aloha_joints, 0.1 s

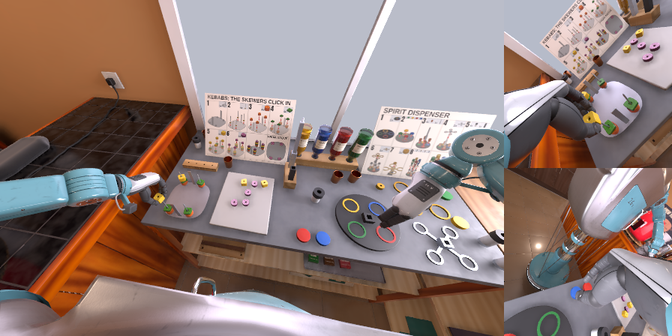R joints 42 59 -35 100 106 -105 -90, 347 -313 202, 0 0 -100, -59 81 0, 10, tips 15 29 124, 16 65 125, 6 44 74. L joints -7 89 -23 126 36 -37 55, 367 371 123, 0 0 -100, -99 14 0, 19, tips 15 -27 125, 22 -60 126, 4 -63 125. Torso joints 427. Base. Head 9 49. Camera 111 12 621, 65 10 -75, 15 -99 0
[-0.128, 1.559, -0.394, 2.197, 0.628, -0.641, 0.951, 0.20, 0.015, -0.027, 0.125, 0.022, -0.060, 0.126, 0.004, -0.063, 0.125, 0.736, 1.026, -0.613, 1.751, 1.844, -1.831, -1.568, 0.11, 0.015, 0.029, 0.124, 0.016, 0.065, 0.125, 0.006, 0.044, 0.074, 0.427, 0.000, 0.000, 0.000, 0.149, 0.849]

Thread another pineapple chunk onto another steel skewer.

[-0.117, 1.466, -0.402, 2.158, 0.616, -0.669, 0.881, 0.05, 0.016, -0.041, 0.121, 0.021, -0.051, 0.122, 0.004, -0.058, 0.124, 0.736, 1.026, -0.613, 1.751, 1.844, -1.831, -1.568, 0.11, 0.014, 0.029, 0.125, 0.015, 0.065, 0.126, 0.006, 0.044, 0.074, 0.427, 0.000, 0.000, 0.000, 0.151, 0.850]
